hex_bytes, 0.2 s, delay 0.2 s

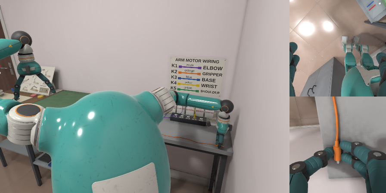R 417 616 824, -1 100 -1, 37 1 93, 9, tips 0 -14 146, 12 11 147, -12 12 147. L -510 274 763, 0 100 0, 91 0 42, 126, tips 0 75 145, 12 -74 147, -12 -74 147. Base. Camera 1453, 0 36 93, 100 1 0

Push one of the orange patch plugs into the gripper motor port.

800800800800800800FFF8008517C98007B37D28007BB7E5800800800800800800000800800800800800800800800800800800800
